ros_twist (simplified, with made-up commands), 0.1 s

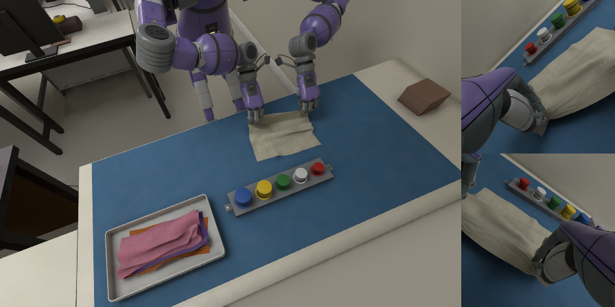R 446 25 49, 1 -1 -100, 99 -15 1, 0, tips 16 50 121, 21 62 125, 5 63 123, -13 59 121. L 487 198 48, 2 5 -100, -99 15 -1, 0, tips 17 -43 123, 20 -57 124, 5 -49 125, -13 -50 122. Base. Camera 955 -207 674, -53 12 -84, 35 93 -9

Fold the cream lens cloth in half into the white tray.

right_twist: {linear: {x: 0.011, y: -0.003, z: 0.028}, angular: {x: 0.00, y: 0.00, z: 0.00}}
right_gripper: {position: 0.000}
right_thumb: {thumb_x: 0.000, thumb_y: 0.000, thumb_z: 0.000}
right_index: {index_x: 0.000, index_y: 0.000, index_z: 0.000}
right_middle: {middle_x: 0.000, middle_y: 0.000, middle_z: 0.000}
right_ring: {ring_x: 0.000, ring_y: 0.000, ring_z: 0.000}
left_twist: {linear: {x: 0.005, y: 0.000, z: 0.027}, angular: {x: 0.00, y: 0.00, z: 0.04}}
left_gripper: {position: 0.000}
left_thumb: {thumb_x: 0.000, thumb_y: 0.000, thumb_z: 0.000}
left_index: {index_x: 0.000, index_y: 0.000, index_z: 0.000}
left_middle: {middle_x: 0.000, middle_y: 0.000, middle_z: 0.000}
left_ring: {ring_x: 0.000, ring_y: 0.000, ring_z: 0.000}
cmd_vel: {linear: {x: 0.000, y: 0.000}, angular: {z: 0.00}}
